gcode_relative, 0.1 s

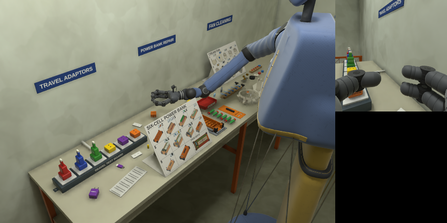R 821 -190 205, 80 60 0, 60 -80 0, 31, tips 0 -28 159, 15 26 160, -15 26 160. Base. Camera 192 1290 1134, 28 -80 -54, -95 -33 -1

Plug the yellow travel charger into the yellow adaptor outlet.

G91 G1 X0.0 Y0.0 Z0.0 A0.0 B0.0 C0.0 S31.4
M100 (base) -3.4 2.4 -1.5
